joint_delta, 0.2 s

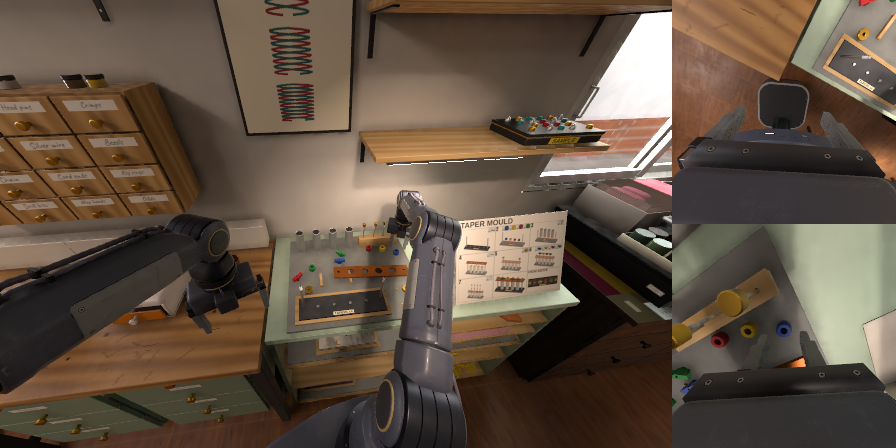R joints 38 55 -2 41 -14 72 9, 521 -600 65, 0 1 -100, -71 -71 0, 45. L joints -39 23 -1 97 -16 74 44, 377 19 275, 0 0 -100, 0 -100 0, 110. Torso joints 533. Base. Camera 48 -44 738, 68 -37 -63, -48 -88 0

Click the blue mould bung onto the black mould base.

R500510497497498489504500 B500500500
